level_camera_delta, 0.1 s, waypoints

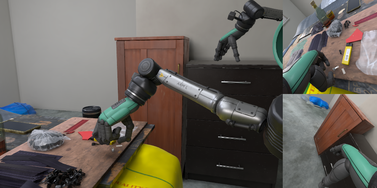R 379 59 1038, 0 100 0, -49 0 87, 96, tips 15 -12 123, 21 106 124, 4 106 125, -13 107 122, -28 104 102. L -76 260 578, 0 100 0, 97 0 25, 9, tips 17 -30 106, 18 -64 108, 6 -43 74, -10 -40 66, -21 -39 60. Camera 278, 0 20 98, 100 1 0

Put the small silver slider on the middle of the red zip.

R500500500 L498503502500500500499t500500500i499500500m500500499r500500500l500500500
